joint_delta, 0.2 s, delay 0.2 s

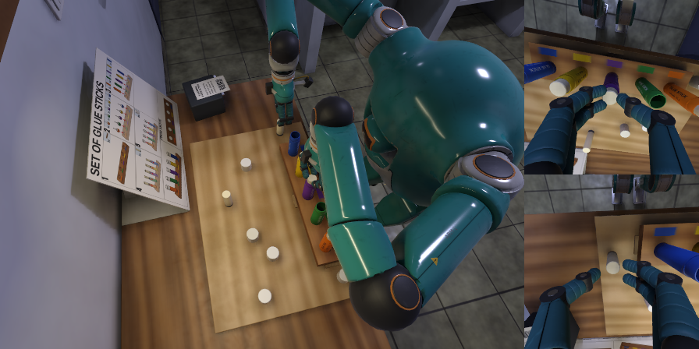R joints 127 80 -88 135 105 -79 -10, 370 -173 97, -1 1 -100, -2 100 1, 31, tips 0 -24 145, 12 23 146, -12 24 147. L joints 118 58 -64 129 -74 94 -163, 354 78 139, 1 -1 -100, -13 99 -1, 13, tips 0 15 145, 12 -15 147, -12 -14 146. Torso joints 375. Base. Camera 545 392 780, -9 -48 -87, -98 22 -1

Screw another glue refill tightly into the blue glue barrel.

R486494494502481509505493t500504500i500496500m500495500 L502499501499503502501487t500496499i500504499m500503499
